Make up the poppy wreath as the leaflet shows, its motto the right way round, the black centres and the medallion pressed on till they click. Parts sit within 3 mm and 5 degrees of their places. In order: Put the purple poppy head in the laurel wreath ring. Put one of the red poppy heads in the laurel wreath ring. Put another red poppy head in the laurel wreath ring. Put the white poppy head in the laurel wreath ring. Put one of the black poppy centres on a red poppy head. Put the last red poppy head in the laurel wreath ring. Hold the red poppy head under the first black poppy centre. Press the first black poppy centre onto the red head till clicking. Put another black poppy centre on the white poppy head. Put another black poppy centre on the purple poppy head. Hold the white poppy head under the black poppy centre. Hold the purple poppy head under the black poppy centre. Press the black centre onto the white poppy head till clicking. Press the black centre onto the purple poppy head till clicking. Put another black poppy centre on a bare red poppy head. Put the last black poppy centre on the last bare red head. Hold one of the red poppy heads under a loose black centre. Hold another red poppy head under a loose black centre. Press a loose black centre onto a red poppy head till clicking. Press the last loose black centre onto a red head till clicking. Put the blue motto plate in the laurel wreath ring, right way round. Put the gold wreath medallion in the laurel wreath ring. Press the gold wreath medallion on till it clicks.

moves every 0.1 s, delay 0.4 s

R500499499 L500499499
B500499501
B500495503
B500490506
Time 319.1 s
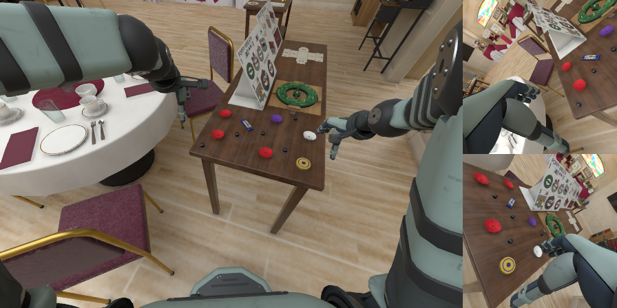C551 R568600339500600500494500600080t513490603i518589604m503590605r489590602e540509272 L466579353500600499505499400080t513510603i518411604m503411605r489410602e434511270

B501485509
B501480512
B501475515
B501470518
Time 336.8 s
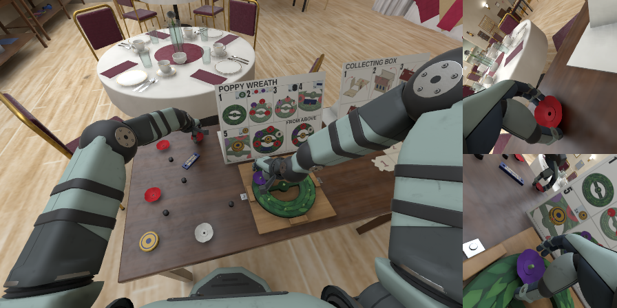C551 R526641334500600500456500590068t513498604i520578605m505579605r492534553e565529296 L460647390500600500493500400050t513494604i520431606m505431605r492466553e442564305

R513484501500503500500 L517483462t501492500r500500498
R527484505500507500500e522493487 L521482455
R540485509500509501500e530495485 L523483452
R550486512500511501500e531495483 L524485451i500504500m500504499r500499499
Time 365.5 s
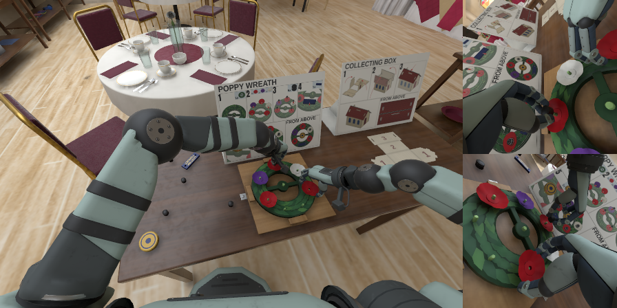C551 R564638323500600500441500581050t512506605i520568605m505570605r492536548e624571255 L540635348500600500430500428011t513472605i520447605m505449605r492464548e467553300

R499500499t500499500i500501500m500501500
Rt500497500i500503500m500503500
Rt500494500i500509500m500508500r500499502
Ri500509500r500499504
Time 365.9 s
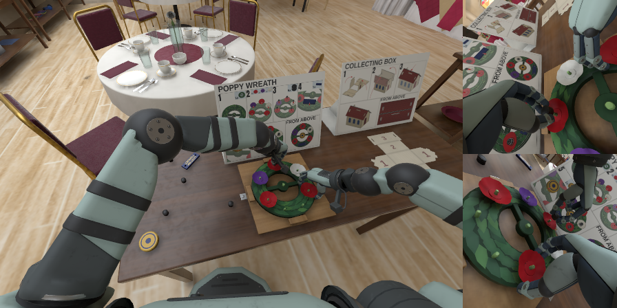C551 R564640323500600500441500581053t512504605i520569605m505571605r492536548e624571256 L540635348500600500430500428011t513472605i520447605m505449605r492464548e467553300

Rt500497500r500499505
Rr500499505
R499496499t500501500r500499504 L499502500
R499493499 L499505501499500500500
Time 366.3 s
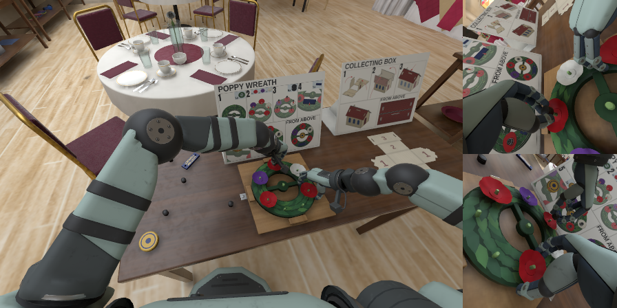C551 R564641323500600500441500581062t512501605i520575606m505576605r492535549e624571256 L540635348500600500430500428011t513472605i520447605m505449605r492464548e467553300

R499489499 L499507500
R500487499 L499506499500500499500t500495498i499503499m500502499e499510503
R499490499 L499507499t500498500i500501500m500501500
L498507499t500501500i500499500m500499500
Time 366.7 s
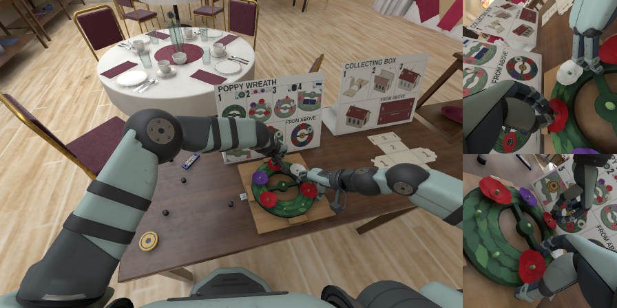C551 R564640323500600500441500581067t512499605i520579605m505579605r492534554e624571255 L540636348500600500430500428011t513472605i520447605m505449605r492464548e468554300

L499504499
Lt500501500i500499500m500499500
Li500499500m500499500
Lt500504500i500497500m500496500
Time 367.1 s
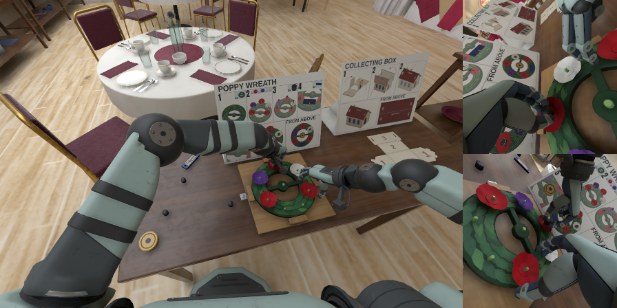C551 R564636323500600500441500581067t512500605i520579605m505579605r492534555e625571255 L540639349500600500430500428012t513473605i520447605m505449605r492464548e467557301

Lt500508500i500495500m500494500r500501502
Lm500493500r500501504
Lt499509500r500502505
Lm500495501r500501505
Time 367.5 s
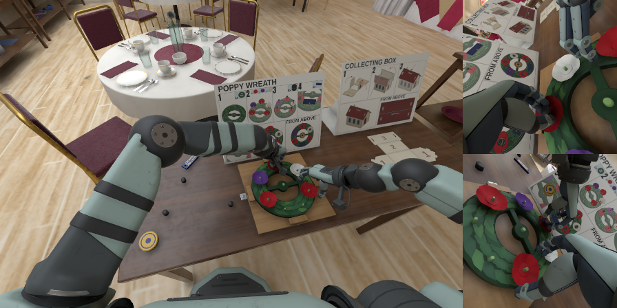C551 R564636323500600500441500581067t512500605i520579605m505579605r492534555e624571255 L540639349500600500430500428014t513473605i520445605m505447605r492464548e467558301

L498496499t499507500i500498500
L498492499t499502501i500500501m500498501r500500502
L500490500t500497500i500504500m500504500
L502490500t500495500r500500501
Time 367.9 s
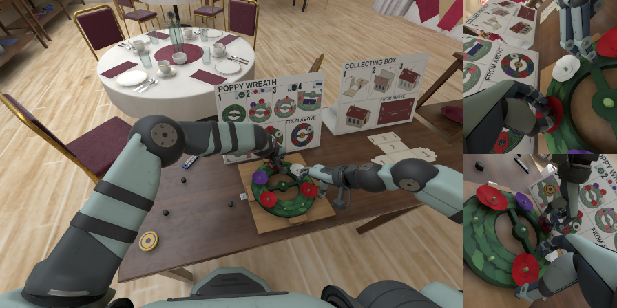C551 R564636323500600500441500581067t512500605i520579605m505579605r492534555e624571255 L540639349501600500430500428022t513477604i520442605m505442605r492466553e467557301

Lt500494500i500506500m500505500
L500497499i500505500m500505500
L499498499500499500500t500496500i500505500m500505500
Lt500496500i500506500m500505500
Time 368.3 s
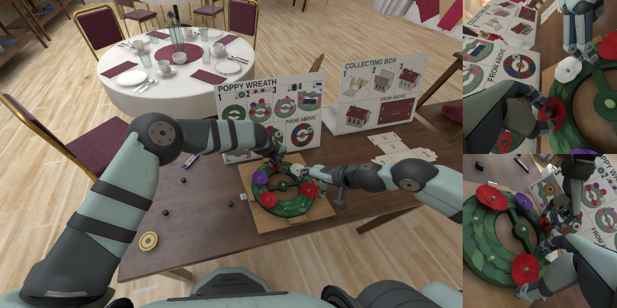C551 R564636323500600500441500581067t512500605i520579605m505579605r492534555e625571255 L540636349500600500430500428024t512479604i520443606m505442605r492466555e467555301

L499501499t500495500i500506500m500505500
L499504499i500506500m500505500
L499508499t500495500i500506500m500505500
L499510499t500495500i500505500m500505500
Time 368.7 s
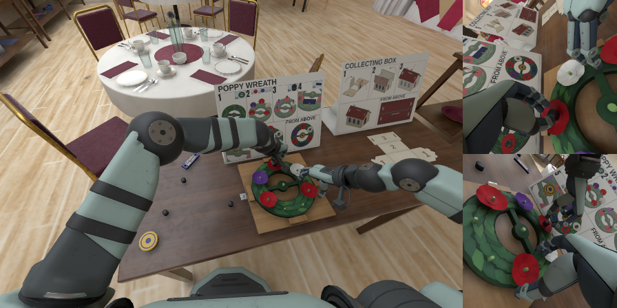C551 R564636323500600500441500581067t512500605i520579605m505579605r492534555e624570255 L540635349500600499431500428013t513474605i520449605m505448605r492466555e467555300

L499510498t500498499i499502499m500501499
Lt501493497i499502498m500502498r500500498
L498499497t501492497i499502498
L498489498i500500499r500500497
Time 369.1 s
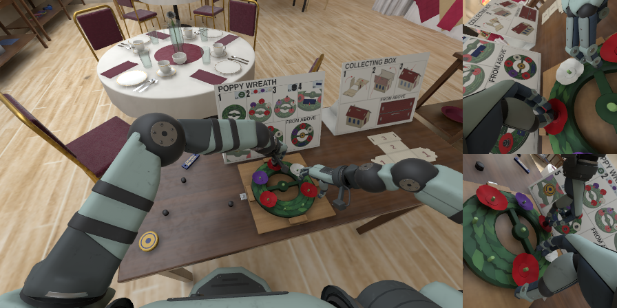C551 R564636323500600500441500581067t512500605i520579605m505579605r492534555e624571255 L540637349501600500431500428003t512470605i521455606m505454605r492466555e468557301

L499488499t501493498i500501498m500503499
R499498498 L499493498i500500499m500502500r500500498
Li499501499m500502500r500500498
Lt501496499i499502499r500500498
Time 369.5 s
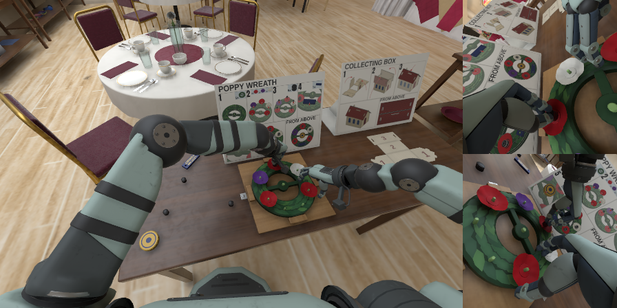C551 R564636323500600500441500581067t512500605i520579605m505579605r492534555e624571255 L540637349500600500431500428000t513467604i519460605m505455604r492466554e468555301

R498499499t500501500i500498500m500498500 L498498499r500500498
R493496499500498500500t500504500i500495500m500495500 L493496500t500501500i500498500m500497500r499500500
R485493497500496499500t500508500i500492500m500491500 L484492500501500500500t500510501i501490501m500490501r500500503
R472491495500493499500t500510500i500490500m500489500 L471490500t500515502i501486501m500485502r500500505
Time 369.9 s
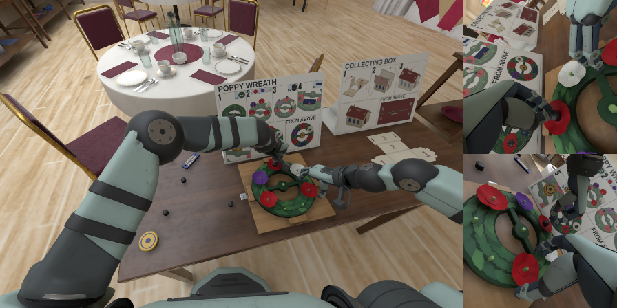C551 R564636323500600500441500581067t512500605i520579605m505579605r492534555e625571255 L540634349500600500431500428000t513465603i519457605m505457604r492466551e468554300

R461491494500491500500t500511500i500489500m500489500 L459490500t500514501i500486500m500487501
R453492493501489500500t500510500i500488500m500489500 L450492501e456489503
R449494493501488500500t500510500i500495500m500495500e482483538 L445494501t500504500
R447496492500487500500t500503500i500495500m500495500e476483542 L444496501i500498500
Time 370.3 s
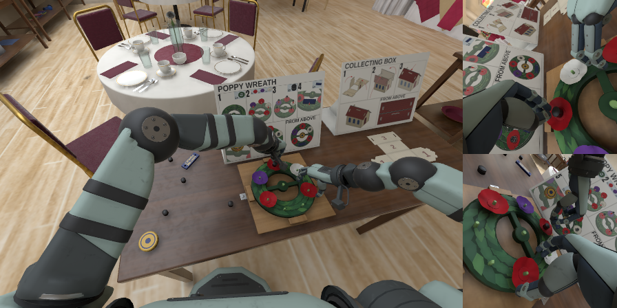C551 R559634322500600500438500578056t512504605i520573605m505573605r492534555e623567259 L536632349500600500431500428004t513469604i520453605m505451604r492466552e461551301

R447498491500487500500t500503500 L444498501
R448499491500487500500m500498500 L444500501
R447500491500487501500t500506499i499496499m500497499r500500499 L444501501
R447501492501488501500t500502500i500499500m500499500r500500501 L445502501500501500500
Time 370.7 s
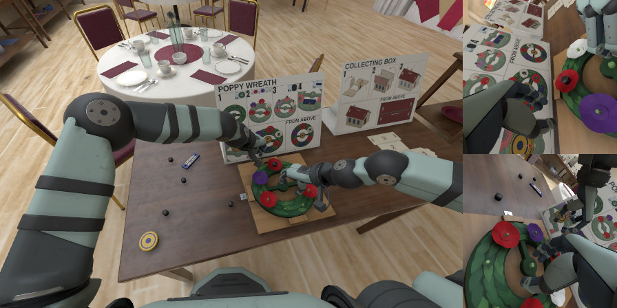C551 R540632319501600500425500567033t513516605i520562605m505562605r492534555e615559275 L515629350500600501431501428026t513480604i520441605m505441605r492466555e441546300

R448502492501488500500 L445504502
R447502492500487500500r500500501e455499532 L444505503e462507487
R448502491500487500500 L444506504e465509486
R449503491500488501500 L445507505e470509486
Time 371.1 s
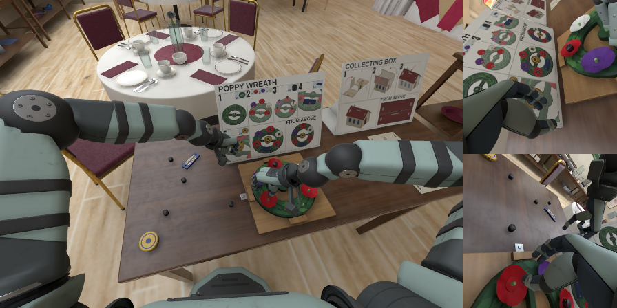C551 R518632315500600500414500551026t513519604i520558605m505559605r492534555e599553292 L491630350500600501431501428027t513480605i520441605m505441605r492466555e423544296

R449503491500488501500 L446508506e474510487
R449504491500487501500 L447510508e478512490
R449504491500487500500 L449512509e483513493
R450505491500488500500 L457512510e490513497
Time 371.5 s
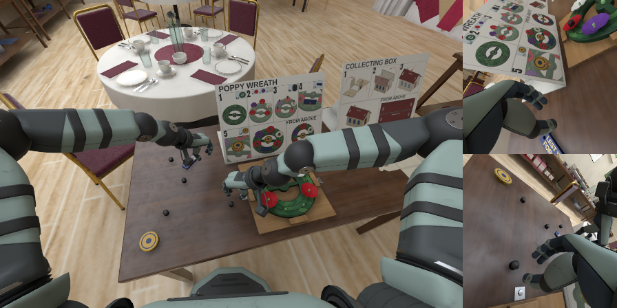C551 R496633311501600500406501534027t512519605i520559605m505559605r492534556e579552304 L468632352501600501430501428027t513480605i520441605m505441605r492466555e408547289

R450506491501488501500 L467511510e495513501
R451506492501487501500 L480507508500500501500e499510503
R452506491500487501500 L490504505
R459507492500490500500 L497502502
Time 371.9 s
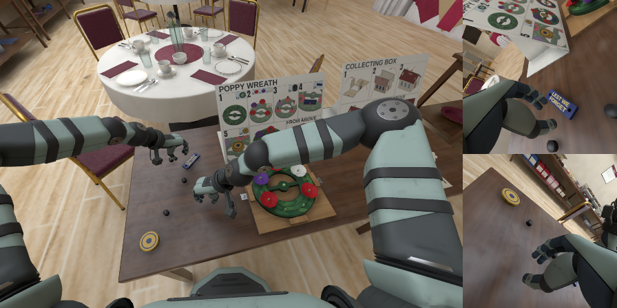C551 R474636307501600500401501516027t512519605i520559605m505559605r492534556e558554310 L445637356501600501430501428027t513480605i520441605m505441605r492466555e400552285

R468506494500492500500
R479504496500494501500
R489502497
R496501498
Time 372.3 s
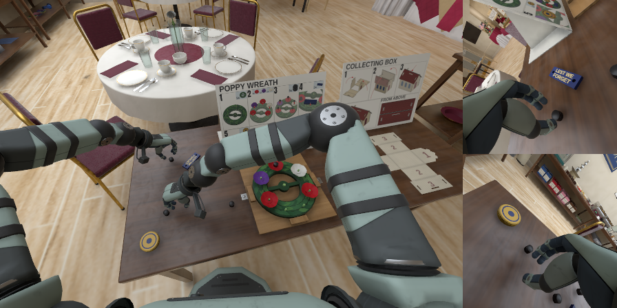C551 R453639303501600500400501497027t512519605i520559605m505559605r492534556e538558309 L437640359500600500430500428027t513480605i520441605m505441605r492466555e400554285

hold
hold
R501499499500499500500
hold
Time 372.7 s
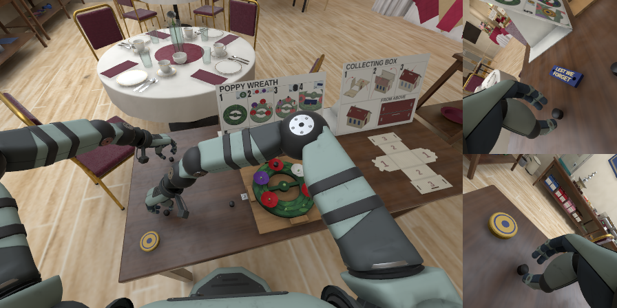C551 R445641302500600500400500490027t512519605i520559605m505559605r492534556e532560308 L437640359500600501430500428027t513480605i520441605m505441605r492466555e400554285

L502499499
L503499499
hold
hold
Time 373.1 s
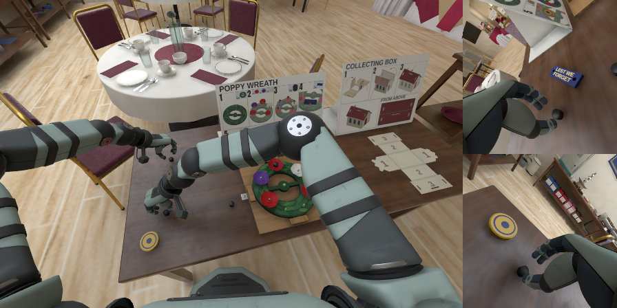C551 R445641302500600500401500489027t512519605i520559605m505559605r492534556e532560308 L437640359500600501430500428027t513480605i520441605m505441605r492466555e400554285

hold
R503507500 L501506498499500500500
R504513500501500500500t500503500i500498500m500498500 L501513497t500497500i500501500m500501500
R504515500t500506500i500495500m500495500 L501515498t500494500i500505500m500505500
R502513500t500506500i500494500 L500512499
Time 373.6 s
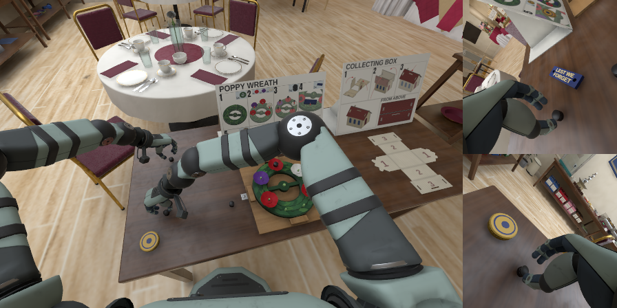C551 R445641302500600500401500489027t512519605i520559605m505559605r492534556e532560308 L438640359500600501430500428027t513480605i520441605m505441605r492466555e400554285

R501508499t500506500i500494500m500495500 L500507498t500495500i500505500m500505500
Rt500505500i500494500m500495500 L501502498t500495500i500505500m500505500
Rt500505500i500494500m500495500 L501500499t500496500i500505500m500505500
Rt500501500i499499500m500495500 Lt500499500i500505500m500505500
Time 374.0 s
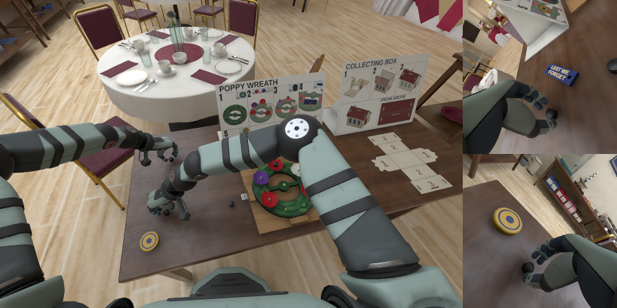C551 R446646302500600500401500489021t513522605i520556606m505556605r492534556e532564308 L438645359500600499430500428021t513477605i520443605m505443605r492466555e401557287

Rt500504499i499498499m500499499 Lt500496498i500501499m500501499
Rt501509497i499496498m500498498r500500498 Lt501491497i499502498m500502498r500500498
Rt501510497 Li499501499
Ri499495499m500496499r500500497 Li499503499r500500497
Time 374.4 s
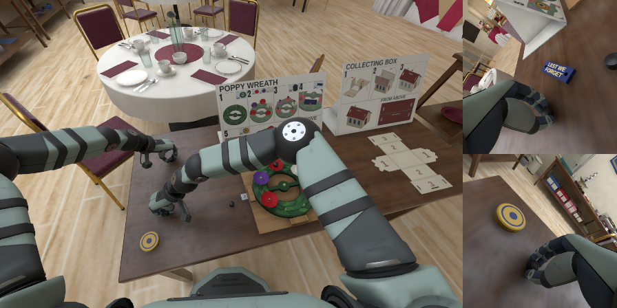C551 R446647302500600500401500489012t512526605i521551606m505551606r492534556e531564308 L438647359500600500430500428013t513474605i520448606m505449606r492466555e401558287

R502499499m500496499 Lm500503499
Rr500500498 Lt500494498i500505499r500500498
R502500499i499494498r500500498 Lr500500498
hold
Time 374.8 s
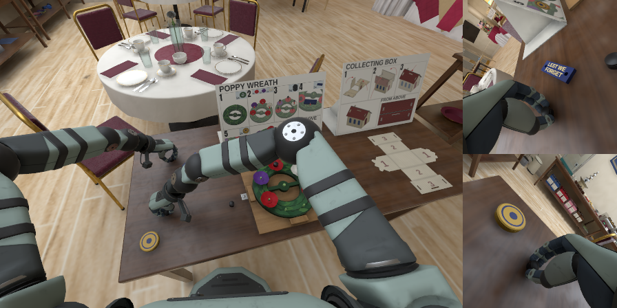C551 R446647302500600500401500489011t512527605i520551605m505551605r492534554e531564308 L438647359500600500430500428012t513472604i520447605m505448605r492466553e401558287

Rr500500498 Li499504499r500500498
hold
R501496499
R501491499500500501500i499495499r500501498e504499501 Lt501493498r500499499
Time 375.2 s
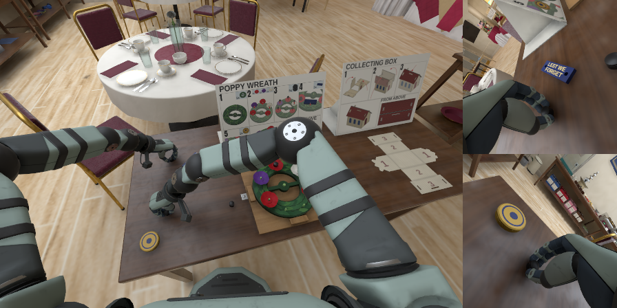C551 R446647302500600500401500489011t512527605i520550606m505551605r492534551e532564308 L438647359500600500430500428012t513473604i520448605m505448605r492466551e401558287

R508487502500503501500e512498503
R521487506500508500500e521492504
R534486510500512500500e533489505 L502496499
R545486513500515500500e543487504 L502491498
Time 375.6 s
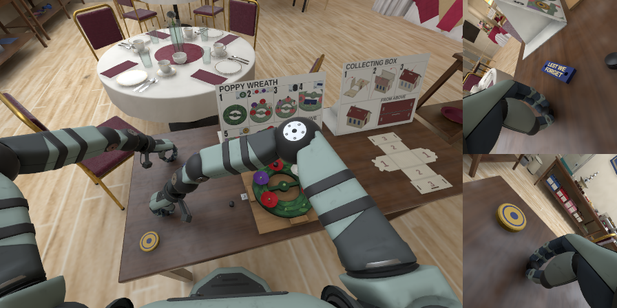C551 R446646302500600500401500489011t512527605i520550606m505551605r492534550e532564308 L438647359500600500430500428012t513473604i520448605m505448605r492466549e401558287

R551487515500517500500 L508487497
R552489516500518500500 L519485494
R552490516500518500500 L531485490
R553491516500518500500 L541486487
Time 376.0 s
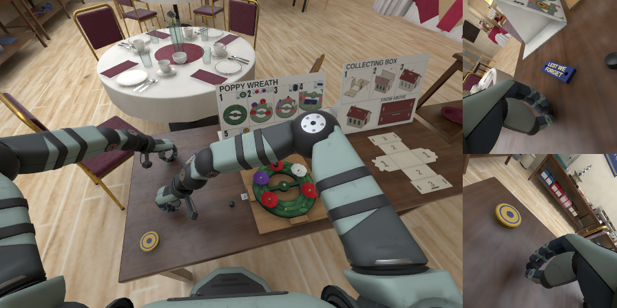C551 R456641306500600500400500502011t512527605i520550606m505551605r492535548e546559310 L438646359500600500430500428012t513473604i520448605m505448605r492465549e401557287

R553491515499518500500e546495489 L547487485
R553492515499517500500e545497486 L549489485
R552493516500517499500e544496483 L549490485
R552494516500518499500 L549492485
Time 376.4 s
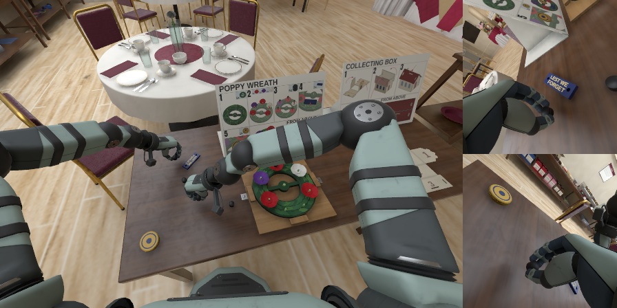C551 R481636314499600501405499532011t512527605i520550606m505551605r492535548e567554308 L450640355500600500430500428012t513473604i520448605m505448605r492465549e403552287

R552495515500518500500 L549492485e524495512
R553495515500518500500 L549493484
R553495516500518499500 L549495484
R553497516500518499500 L549495485501500500500
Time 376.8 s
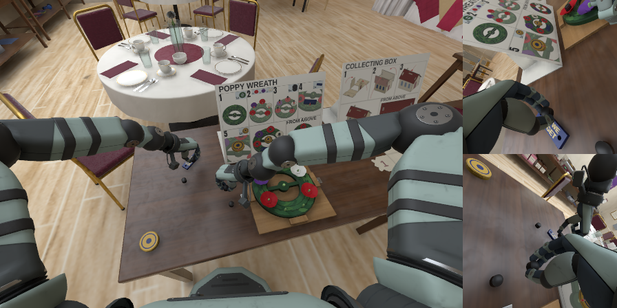C551 R500633321499600500415500553011t512527605i520550606m505551605r492535548e585552301 L468636350500600500430500428012t513473604i520448605m505448605r492465549e411547291

R552498515500517500500 L549495484
R552499515500518500500e528510474 L548496484
R552500515500518499500e524512476 L548498485
R552502515500518499500 L548499485
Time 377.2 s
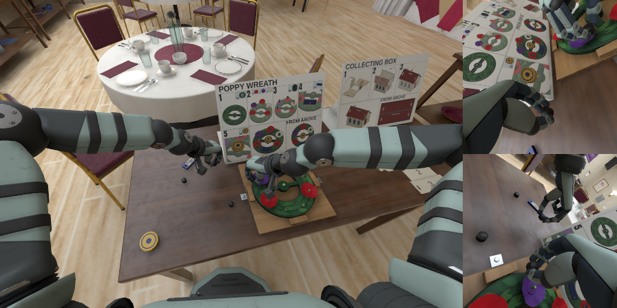C551 R525631330499600500435500576011t512527605i520550606m505551605r492535548e601552291 L491634343500600500430500428012t513473604i520448605m505448605r492465549e424545296

R547505514500516500500 L544500486
R539507512500514500500 L537502487e531508504
R527506508500510499500 L526503491e522508503
R515505504500506499500 L515503494
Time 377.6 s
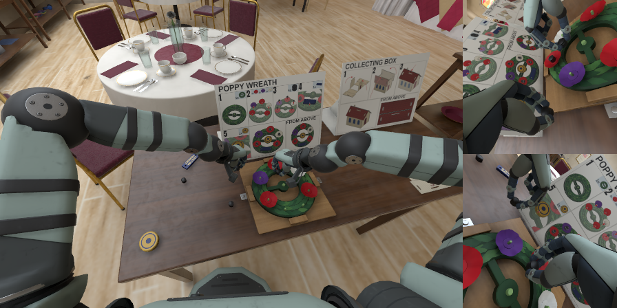C551 R547631337499600500457500590011t512527605i520550606m505551605r492535548e612557279 L512633337499600500430500428012t513473604i520448605m505448605r492465549e440544300

R506503502500503499500 L506501497
hold
hold
hold
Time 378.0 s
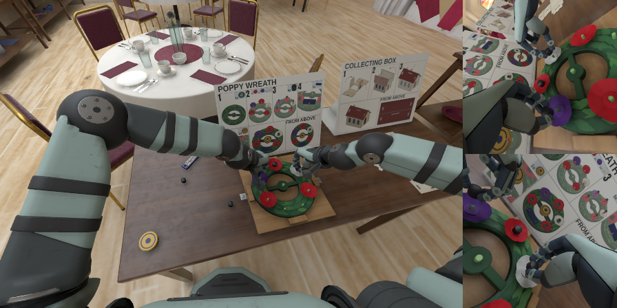C551 R559635341499600500472500596011t512527605i520550606m505551605r492535548e615560275 L524634334499600500430500428012t513473604i520448605m505448605r492465549e451546301

hold
hold
R498499499 L498500499
hold
R498499499 L498499499
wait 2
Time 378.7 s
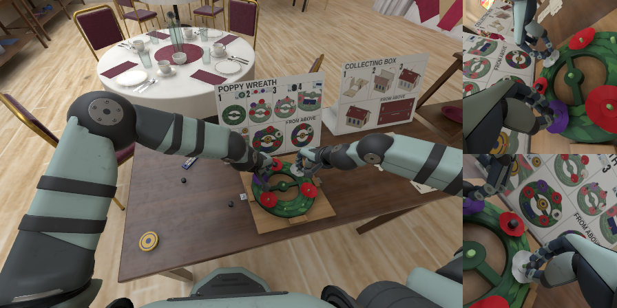C551 R560635342500600500473500596011t512527605i520550606m505551605r492535548e615560275 L525635333500600500430500428012t513473604i520448605m505448605r492465549e451546301

R498501500 L499503499
R496503502 L499506500500500499500
R497505502 L499508500
R498506500t501506499i499496499m500497499r500501500 L499507500t501495499i499503499m500502499r500499499
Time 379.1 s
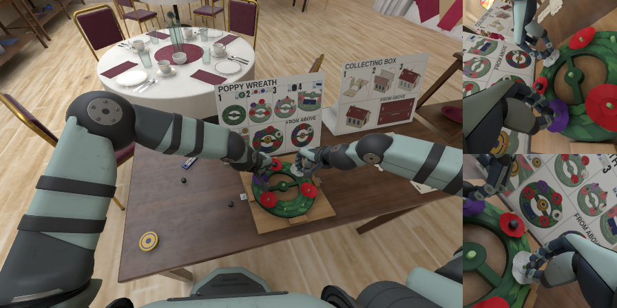C551 R560635342500600500473500596011t512527605i520550606m505551605r492535548e615560276 L525635333500600500430500428012t513473604i520448605m505448605r492465549e451546301

R500507499t500502500i500499500m500499500 L500507498t500498500i500501500m500501500r500500499
R500507499t500499500i500501500m500501500r500499500 L500507498t500501500i500499500m500499500r500501500
R500504499r500499500 Lr500501501
Ri500501500m500501500 L499501499t500501500i500499500m500499500r500500501
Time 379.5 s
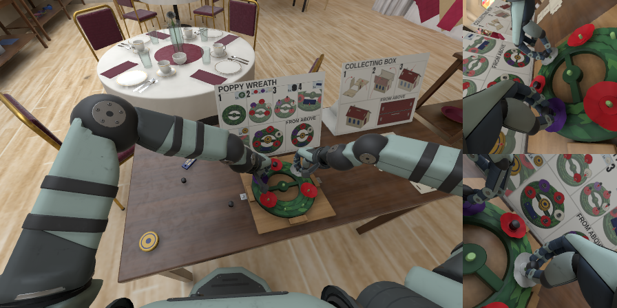C551 R559637343500600500473500596011t512527605i520550606m505551605r492535548e614560277 L525638334500600500430500428012t513473604i520448605m505448605r492465549e451548301

R499500499t500499500i500502500m500502500 Li500499500m500498500
Rt500497500i500504500m500504500 Lt500503500i500497500m500496500
Rt500493500i500509499m500508500r500500502 Lt500504500i500496500
Ri499509499m500508500r500500504 Li500496500m500498500
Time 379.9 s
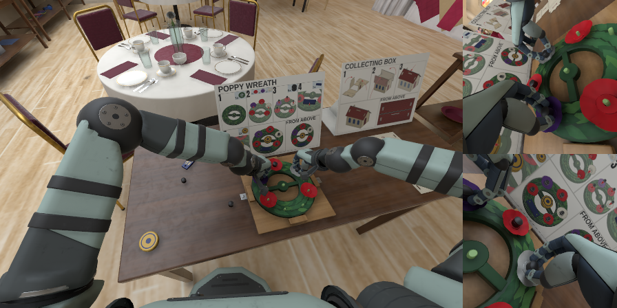C551 R559639343500600500473500596013t512526605i520551606m505552605r492534548e614561278 L525640334500600500430500428015t513474604i520447605m505447605r492465549e452550302

Rt501492500m500508501r500499505 Lt500504500
Rt501493500i500506500m500507501r500500505 Li500497500
Rt501493500m500506501r500500503 Lt500504500
R499497499t501496501m500504502r500500502 L499496499
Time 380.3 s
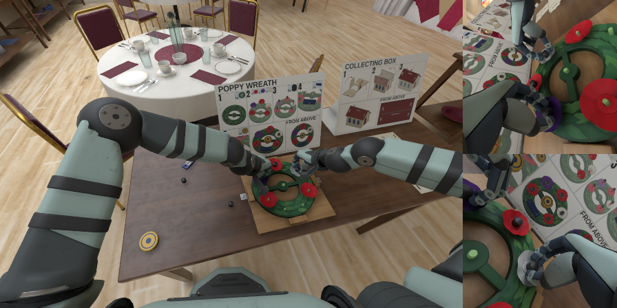C551 R559639343500600500473500596019t512524604i520556605m505555604r492534550e614561278 L525640334500600500430500428019t513476604i520445605m505444605r492465549e452550302

R499492499t501501501i501499501m500499501 L499492499t500502501i500500501m500501501r500501506
R499490500t500504501m500497501 L500489501t500497501i500504501m500504501
R499490500m500494500 L500490501i500505500
R498493500t500505500i500495500m500495500 L500494501t500495500i500507499m500506499r500500502
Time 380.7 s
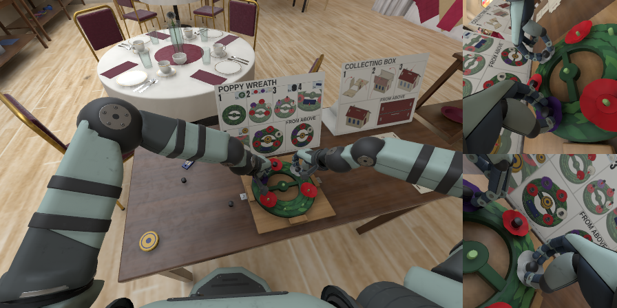C551 R559639343500600500473500596026t512520604i520559604m505559605r492534555e614561278 L525639334500600500430500428022t513478604i520442605m505444605r492465549e452549302

Rt500505500i500495500m500495500 Lt500495500i500507500m500506500
R499499499t500505500i500495500m500494500 L499499499500499500500t500495500m500506500
R500499499500499500500t500505500i500495500m500495500 Lt500495500i500505500m500505500
R499501498t500505500i500495500m500494500 L499501499t500495500i500507500m500506500
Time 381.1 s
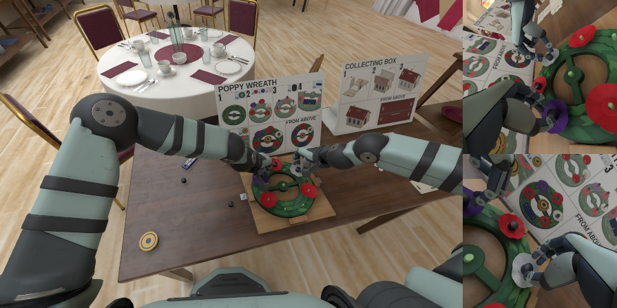C551 R559635343500600500473500596017t513525605i520556605m505554605r492534555e614559277 L525636334500600500430500428014t513475605i520448605m505449605r492466555e451547301

R499504498t500505500i500495500m500494500 L499504499t500495500i500506500m500505500
R499508499500501500500t500505500i500495500m500494500 L499508499t500495500i500505499
R500510500t500506500i499495500m500499500 L499511498t500495500
R500512498t500502499i499494500 L499512498t500496499i499503499m500502499
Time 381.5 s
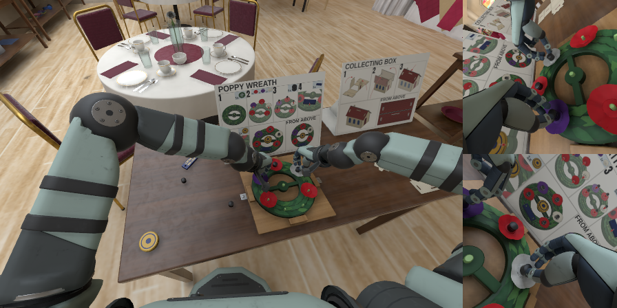C551 R559635343500600500472500596007t513530605i520551605m505548606r492534555e614559277 L525636334500600500431500428003t513470605i520453606m505455606r492466555e452547301

Rt500505498i499499499m500498499 L499511498499501501500t500492497i499504499m500504498r500500498
R500501499t501509496i499498498m500495498r500500498 L499502498
R500492498t501510497 L499493498r500500497
R500490498r500500497 L500491498
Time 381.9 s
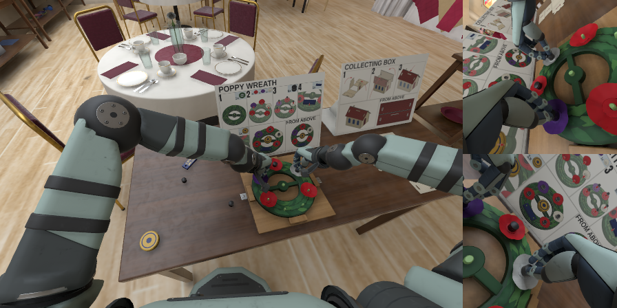C551 R559637345499600501473499596001t512532606i520545606m505545605r492534555e614560279 L526637336501600501431502427000t513467605i520458605m505457606r492466555e453549303

L499492497t501494498r500500498
Rr500500498 L498496497r500500498
Rr500500498 Lr500500498
R499499500r500500498 Lr500500498
